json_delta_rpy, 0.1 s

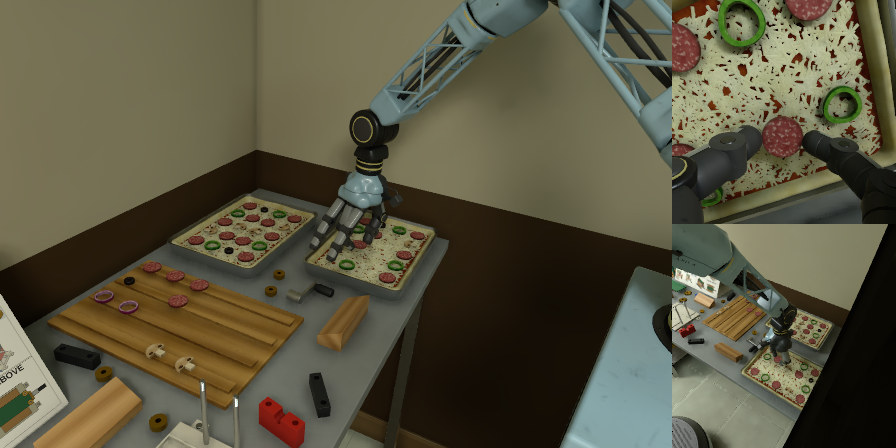R 722 -299 945, 1 3 -100, 20 98 3, 33, tips 0 -31 176, 30 113 166, 0 26 177, -30 113 166. Camera 175 573 1515, 51 -72 -46, -79 -61 8

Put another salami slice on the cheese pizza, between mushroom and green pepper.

{"arm": {"position": {"x": 1.1, "y": -0.4, "z": -4.9}, "grip": 0.12}}
